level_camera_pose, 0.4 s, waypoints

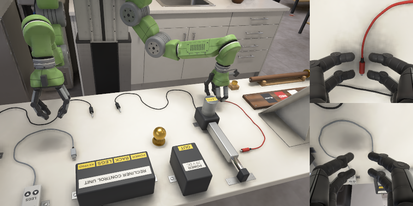R -295 507 562, 8 95 -31, 97 -1 23, 26, tips 18 -21 147, 18 21 146, -18 21 146, -18 -21 146. L 308 610 827, 0 100 0, 27 0 -96, 22, tips 18 19 131, 18 -19 130, -18 -19 130, -18 18 130. Base. Camera 630, 4 62 78, 100 -7 0
R426627390508595469597499523026t500500500i500500500m500500500r500500500 L577652457500600500527500404022t500500500i500500500m500500500r500500500 B500500500

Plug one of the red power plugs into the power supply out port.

L577659456500600500527500404022t500501499i500501500m500501500
